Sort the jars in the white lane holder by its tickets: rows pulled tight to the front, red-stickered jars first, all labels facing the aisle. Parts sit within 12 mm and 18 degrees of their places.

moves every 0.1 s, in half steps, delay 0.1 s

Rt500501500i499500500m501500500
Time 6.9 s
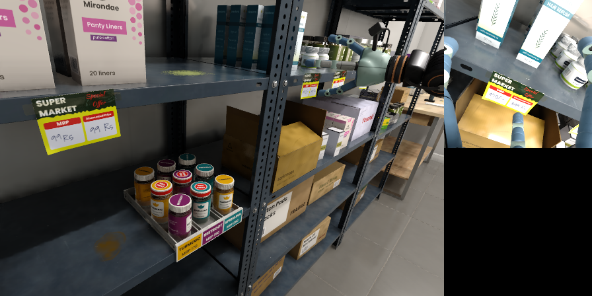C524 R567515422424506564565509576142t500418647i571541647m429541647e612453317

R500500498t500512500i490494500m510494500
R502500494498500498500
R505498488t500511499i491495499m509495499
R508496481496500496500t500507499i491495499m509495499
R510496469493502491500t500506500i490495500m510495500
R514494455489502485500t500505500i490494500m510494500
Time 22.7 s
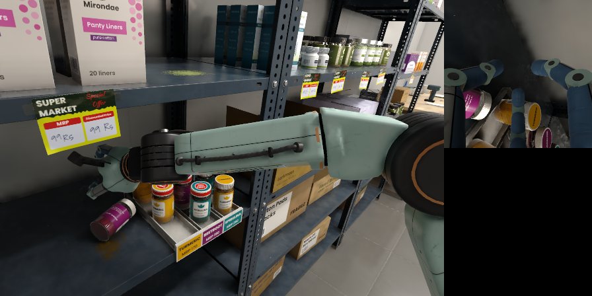C524 R440580375435547559542457580055t500463647i530517647m470517647e561530313

R515526493503530508500
R512522497502534506500
R508518499502536502500
R506516498500536500500
R506514500498536500500
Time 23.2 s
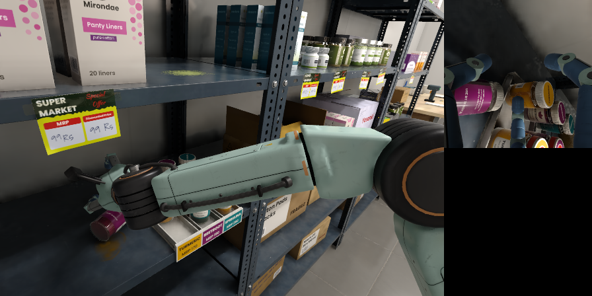C524 R444586374453542578566457562071t500456647i538522647m463521647e553534311

R506512502496536500500
R504512500496530500500
R504508500496524498500
R504504502498514498500
hold
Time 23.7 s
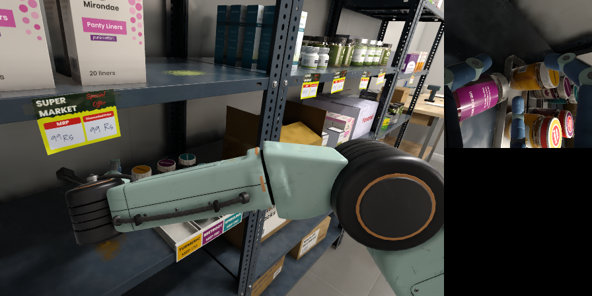C524 R446589375476545586580459544071t500456647i538522647m463521647e544540310

R500500500
hold
R500500500500502500500
R500502502498510500500
R502506502496520500500
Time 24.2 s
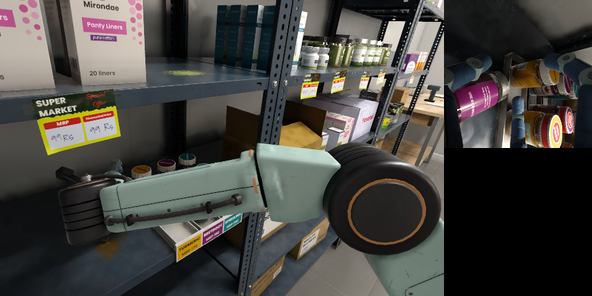C524 R446589375480546587582459541071t500456647i538522647m463521647e542541310

R502508504494528500500
R504510506492534501500
R503518508492536501500
R503524508492532499500
R503530510492526499500
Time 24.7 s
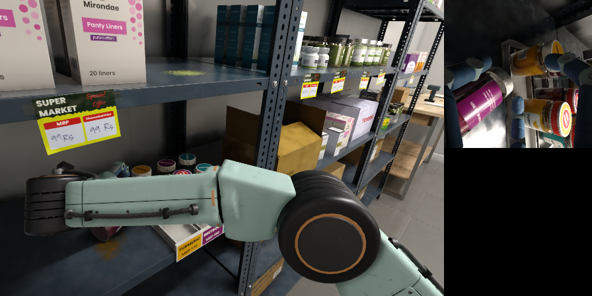C524 R448593377505552585591462518071t500456647i538522647m463521647e530554310

R503534510492520499500
R503530508494512500500
R502522506
R500510502500502500500
R500504500
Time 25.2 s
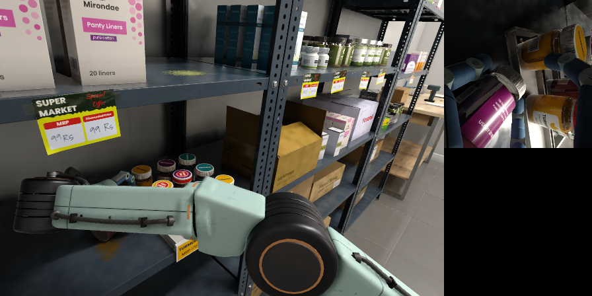C524 R448600378514556582592462510071t500456647i538522647m463521647e525562311

R500500500
hold
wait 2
Rt500512500i489494500m511494500
hold
Rt500513500i489494500m511494500
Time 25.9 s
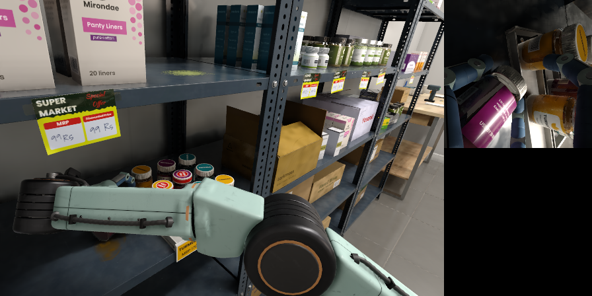C524 R448600378514556582592462510057t500464647i531518647m469518647e525562311

Rt500502499i495497499m502499499
Rt500503499m504496498
Ri500500499m503495498
Rt500503499
hold
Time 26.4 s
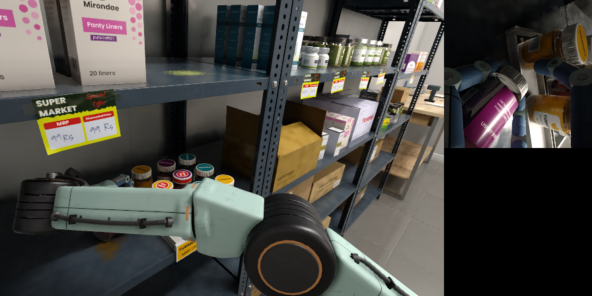C524 R448600378514556582592462510051t500465647i526515646m470519647e525562311

hold
hold
R500496498502502502500
R498488494504504506500
R499478490503504510500
R499472488503506512500
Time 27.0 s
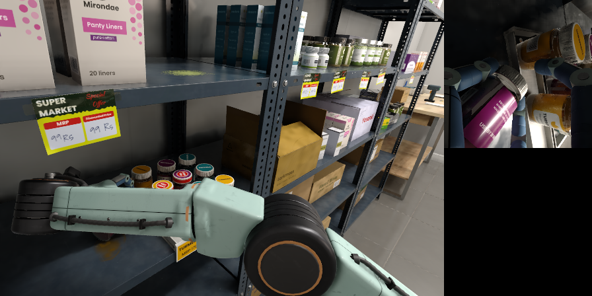C524 R448598378514555582593465508052t500465647i527516646m470519647e525561310

R497472484505504510500
R495472482508498505500
R494472479508496501500
R494472477508494499500
R492474475508494497500
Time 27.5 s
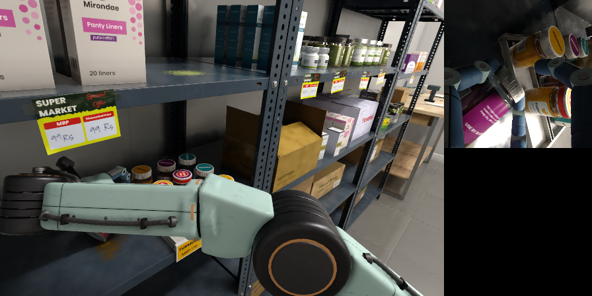C524 R447590373511551585595470506052t500465647i527516646m470519647e526558307

R492476473510494497500
R492478475510494495500
R492476477509492493500
R491472481507492492500
R493470485503492488500
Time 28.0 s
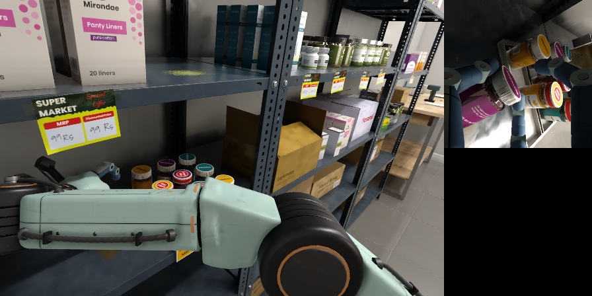C524 R445583367507543590593464510052t500465647i527516646m470518647e527556304

R495472490499492488500
R496476496497494490500
R498482500497496492500
R498490500498496494500
R500494500500498496500
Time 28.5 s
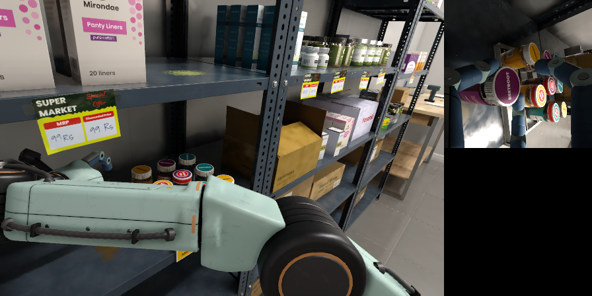C524 R443577365506544590588456516052t500465647i527516646m470518647e526557302

hold
hold
hold
R502496494t500505499i497498499m506494498
R507494485502500500500t500506499i496498499m506493498
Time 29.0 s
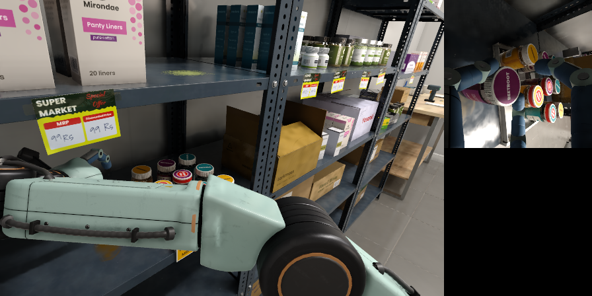C524 R443576365506544590588455516052t500465647i527516646m470518647e526557302

R516500471504498500500t500507498i495497498m507493497
R523510458i497498499m507493498
R534512446500504500500
R541508441496510500500
R540500447496514500500
